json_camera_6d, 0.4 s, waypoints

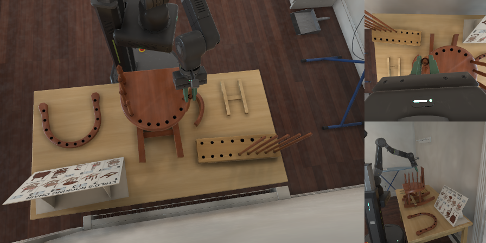R 29 -89 970, 3 63 77, -96 23 -14, 18. Base. Camera 1303, 7 -31 -95
{"arm": {"position": [0.029, -0.089, 0.970], "rotation": [0.265, 0.739, -0.620, -0.964, 0.226, -0.143], "gripper": 0.018}, "base": [0.000, 0.000, 0.000]}

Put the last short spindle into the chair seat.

{"arm": {"position": [0.007, -0.100, 0.980], "rotation": [0.260, 0.743, -0.617, -0.965, 0.219, -0.144], "gripper": 0.000}, "base": [0.000, 0.000, 0.000]}
